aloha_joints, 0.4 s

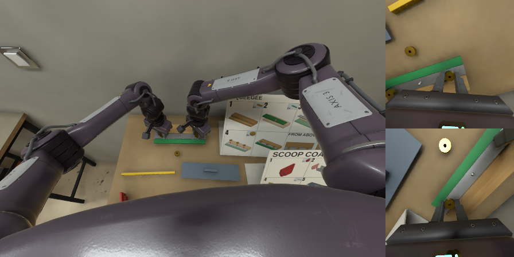R joints 82 14 -124 76 -53 0 -149, 483 -85 882, 0 0 -100, 84 55 0, 25. L joints 52 16 -69 61 -77 -35 91, 509 85 883, 0 0 -100, 54 84 0, 23. Torso joints 890. Base. Head -8 60. Camera 124 -9 1584, 49 -7 -87, -14 -99 0
[0.911, 0.288, -1.205, 1.069, -1.345, -0.614, 1.586, 0.21, 1.432, 0.245, -2.166, 1.329, -0.929, 0.007, -2.593, 0.22, 0.890, 0.000, 0.000, 0.000, -0.142, 1.048]

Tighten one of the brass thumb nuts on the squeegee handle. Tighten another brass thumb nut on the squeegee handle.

[0.966, 0.300, -1.314, 1.082, -1.314, -0.527, 1.267, 0.12, 1.381, 0.277, -2.075, 1.316, -0.988, -0.045, -2.281, 0.12, 0.890, 0.000, 0.000, 0.000, -0.144, 1.047]
